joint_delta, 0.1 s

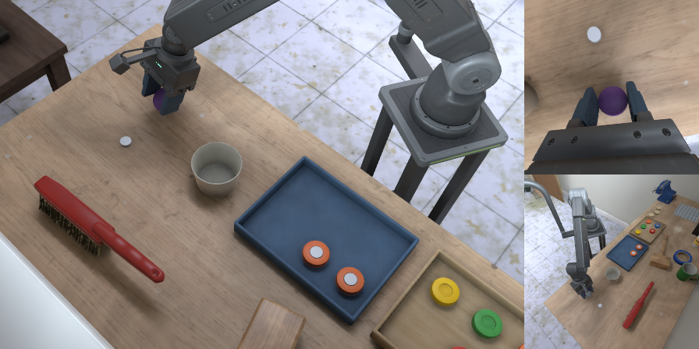R joints 16 39 88 15 37 129, 514 -167 49, 32 8 -94, 40 -92 6, 45. Camera 600 538 873, -22 -50 -84, -95 32 5

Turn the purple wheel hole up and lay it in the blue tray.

R477525454392583585490
